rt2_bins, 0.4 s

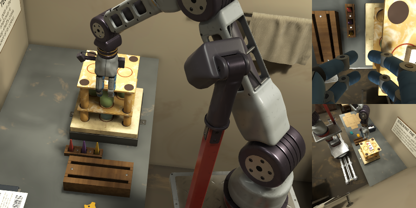R 622 392 1030, 1 0 -100, 99 -15 1, 14, tips 18 -16 146, 18 14 146, -18 14 146, -18 -14 146. Base. Camera -454 435 2054, 70 -13 -70, -10 -99 9

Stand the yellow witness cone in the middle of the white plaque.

0 116 130 119 128 128 128 225 128 128 128 128 129 129 128 129 128 128 127 129 128 128 128
